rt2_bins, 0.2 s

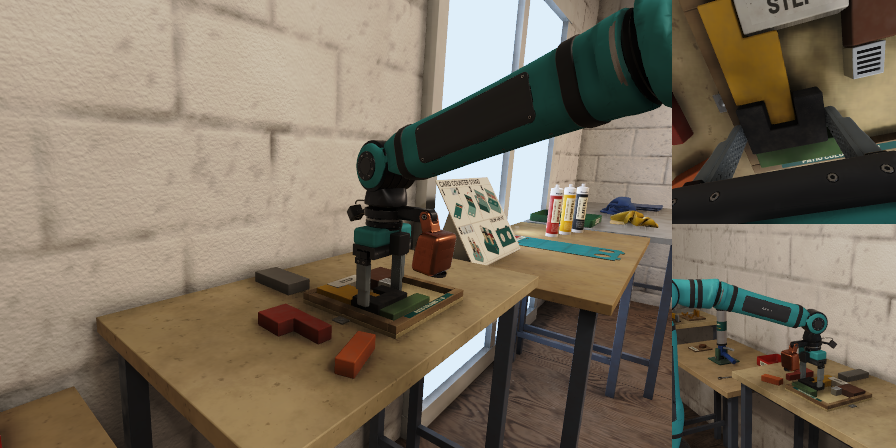R 550 -158 894, 0 0 -100, -4 -100 0, 89. Camera 187 400 1132, 64 -75 -17, -76 -65 3

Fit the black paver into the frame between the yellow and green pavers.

0 128 128 125 128 128 128 73
